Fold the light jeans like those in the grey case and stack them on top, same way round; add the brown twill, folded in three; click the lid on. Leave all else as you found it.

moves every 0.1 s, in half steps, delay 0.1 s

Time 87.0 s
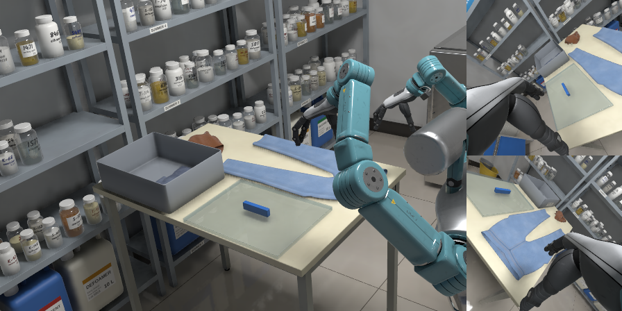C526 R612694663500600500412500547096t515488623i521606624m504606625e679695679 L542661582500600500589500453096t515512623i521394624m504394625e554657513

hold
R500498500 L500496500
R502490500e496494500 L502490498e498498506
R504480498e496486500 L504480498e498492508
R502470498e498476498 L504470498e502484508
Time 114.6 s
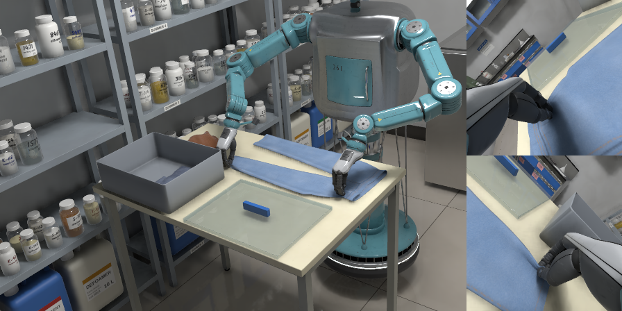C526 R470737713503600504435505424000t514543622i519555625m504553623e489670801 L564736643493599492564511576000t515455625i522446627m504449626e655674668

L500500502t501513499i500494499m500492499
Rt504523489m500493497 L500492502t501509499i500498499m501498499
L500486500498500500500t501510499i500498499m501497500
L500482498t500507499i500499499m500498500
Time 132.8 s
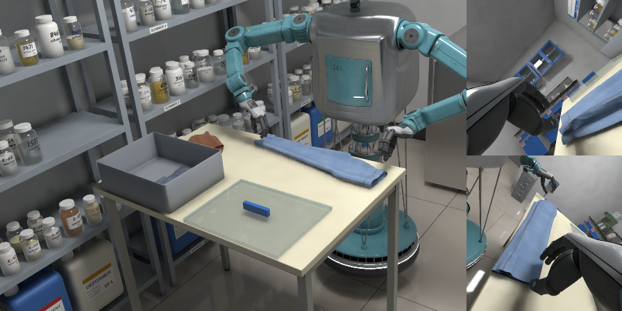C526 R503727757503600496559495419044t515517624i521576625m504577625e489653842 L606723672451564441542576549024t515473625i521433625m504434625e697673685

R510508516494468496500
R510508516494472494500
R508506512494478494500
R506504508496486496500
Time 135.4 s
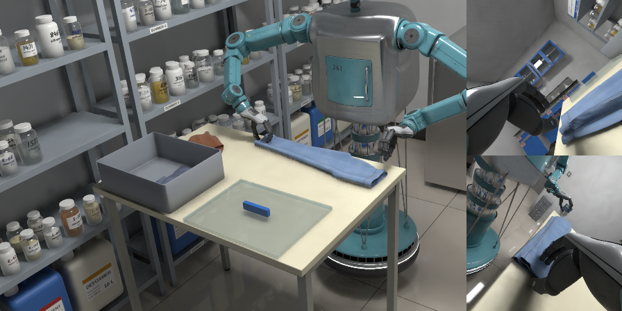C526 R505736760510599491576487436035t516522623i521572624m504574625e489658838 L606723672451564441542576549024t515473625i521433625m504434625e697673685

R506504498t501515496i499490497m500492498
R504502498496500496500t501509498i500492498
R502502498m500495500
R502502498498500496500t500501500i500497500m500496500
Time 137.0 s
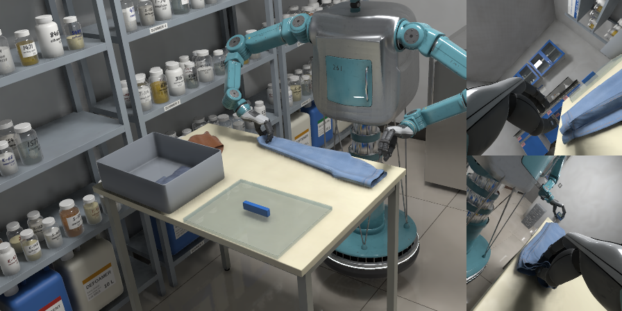C526 R508736757519597483574474438000t517542621i521557624m504556623e489661838 L606723672451564441542576549024t515473625i521433625m504434625e697673685

Ri499484493m501494498
Rt502521490i500483493
hold
hold
Rm500494497
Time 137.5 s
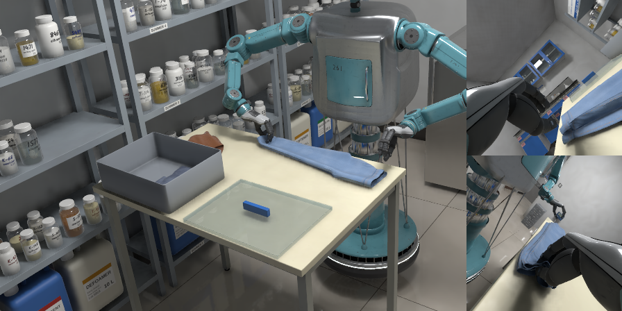C526 R509736757519597483574474438000t517542622i523557624m505555623e489661838 L606723672451564441542576549024t515473625i521433625m504434625e697673685

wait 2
R502502500
R502498500
R500492500504500504500
R500486498506500506500
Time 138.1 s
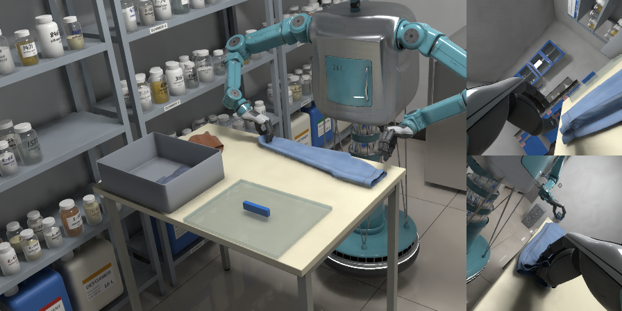C526 R509736757519597483574475438000t518542622i523557624m505554623e489661838 L606723672451564441542576549024t515473625i521433625m504434625e697673685

R502480496508500508500t501522490e494480498
R504474496508500510500m500494498
R506472494510498512500i497483493
R508472494512500512500
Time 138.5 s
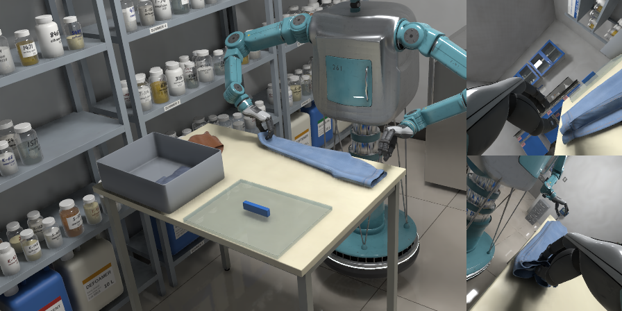C526 R509732757513599489575483436000t518543622i523557625m504554623e488657838 L606723672451564441542576549024t515473625i521433625m504434625e697672685

R510474490512500512500t501522489i497482492m500494497
R512478490510500512500t501523489m500493497
R512482490508500510500i496482492
R510486490506500508500
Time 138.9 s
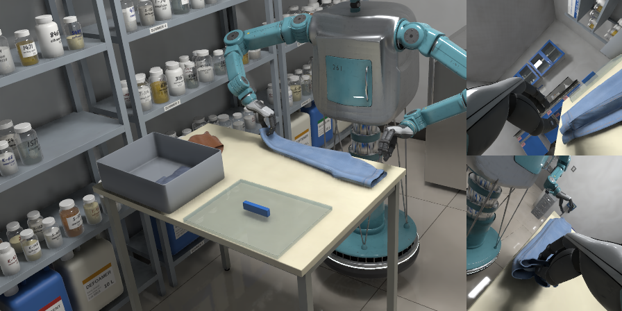C526 R511727755504600497576495436000t517543622i525556625m504553623e487655836 L606723672451564441542576549024t515473625i521433625m504434625e697673685

R506490492506500504500
R504494496504500502500i499481492
hold
hold
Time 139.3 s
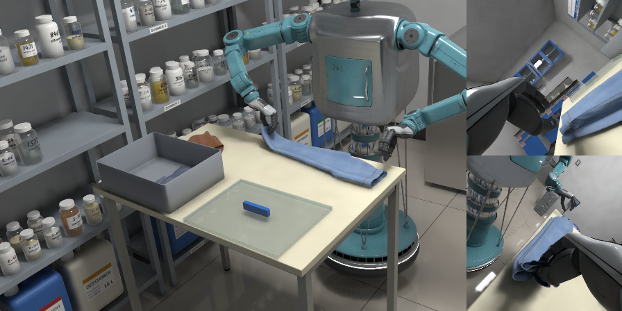C526 R512725754500600500576500435000t516543622i522556625m503553624e486654834 L606723672451564441542576549024t515473625i521433625m504434625e697673685

Rt502523489
hold
Rm501493497
R502500500500500502500 L500500498
R502498498t502523489 L498498496504500498500
R504494496502500502500 L494498492508500494500
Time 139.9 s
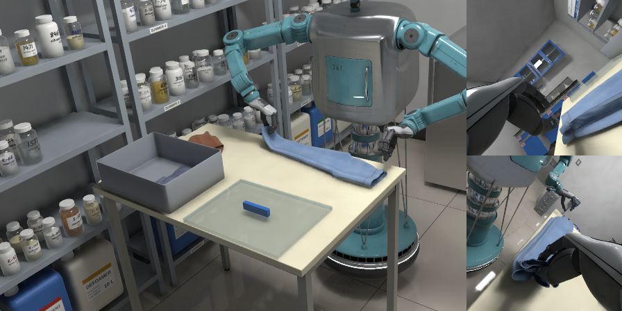C526 R512725754500600500576500435000t517543622i525555625m504553624e486654834 L606723671451565442542576549024t515473625i521433625m504434625e697672685

R506490494504500504500 L490496490512500490500
R510488492504500506500t502524488i495482492 L486492484516500486500t500501500
R512484488506500506500 L482490480520502482500
R514484486508500508500 L478490478524502478500i500499500m500499500
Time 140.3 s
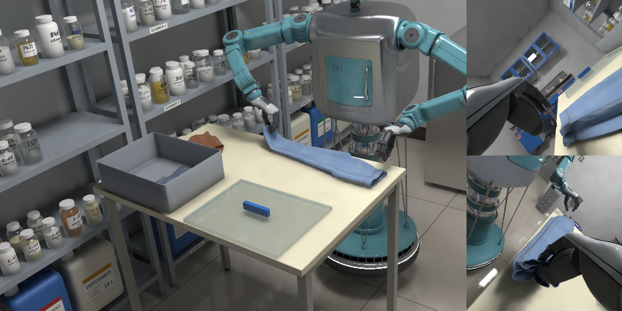C526 R514722752496600503576505436000t516543622i523556625m504553624e486654832 L604722668458576450549565558025t515473625i521433625m504434625e697668683

R516484484508500508500i497481491 L478490476526502478500e492466478
R518486482506500508500m501492496 L480492476526504478500t500501500i500498500m500498500
R518490482506500508500 L480492476524506476500i500499500m500499500
R520492482508500508500 L480494478524508476500t500502500i500499500m500498500
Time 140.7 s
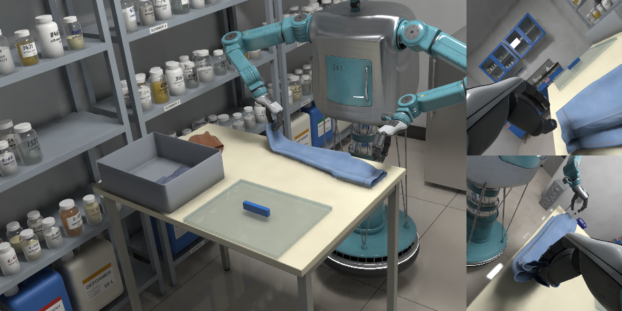C526 R517719749491599508576512436000t515543622i521556625m504553624e485654827 L600721664469588465559547566027t515474625i521432625m504432625e696663680

R520494482508500508500 L480494478524508478500i500499500m500499500
R520494482506500508500e494494460 L482496478524510478500t500502500i500498500m500498500
R518494482506500508500 L484500482520516478500
R518496482506500508500 L488500484516522482500t500502500i500498500m500498500
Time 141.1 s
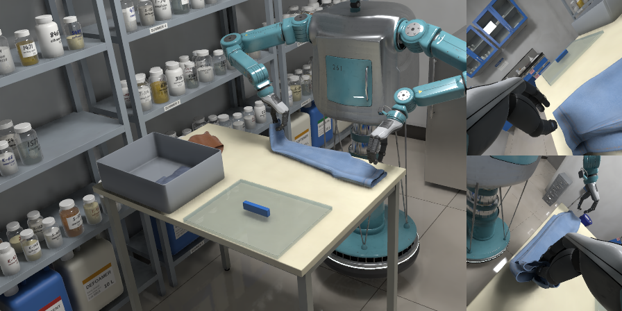C526 R521718746485598513575520437000t515543622i521556625m504553624e483654819 L597720660482597482570525567030t515476624i521431625m504430625e693659676

R520496480506500508500 L492502486514526484500
R522496480506500508500 L494502488512528486500t500502500i500498500m500498500
R522498480506500508500 L494504490508530488500m500499500
R520500482508500508500 L496504492506532490500t500502500m500499500
